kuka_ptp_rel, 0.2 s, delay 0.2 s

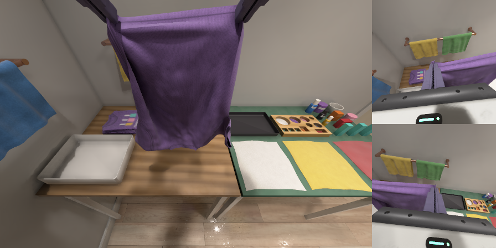R joints 144 34 -89 115 -91 91 81, 455 -105 1327, 83 0 -56, 0 -100 0, 3. L joints 132 40 -75 118 84 -100 -104, 453 143 1326, 83 -1 -56, -1 -100 0, 3. Torso joints 373. Base. Head 0 45. Camera 151 0 1344, 71 0 -71, 0 -100 0

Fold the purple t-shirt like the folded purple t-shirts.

R: GRIP(3.7)
L: GRIP(0.5)
SET_head({pan 0.00, tilt -6.32})
